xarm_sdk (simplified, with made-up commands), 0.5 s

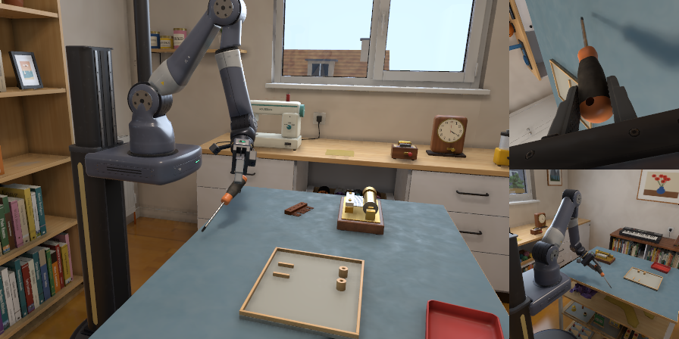R 410 -128 110, 21 -77 -61, -27 55 -79, 33. Base. Camera 779 -1085 422, -31 92 -26, 95 32 2
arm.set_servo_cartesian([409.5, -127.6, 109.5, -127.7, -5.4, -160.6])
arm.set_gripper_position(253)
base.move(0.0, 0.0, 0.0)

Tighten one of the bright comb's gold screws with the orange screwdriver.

arm.set_servo_cartesian([403.3, -147.2, 167.3, -148.9, 39.3, -203.6])
arm.set_gripper_position(212)
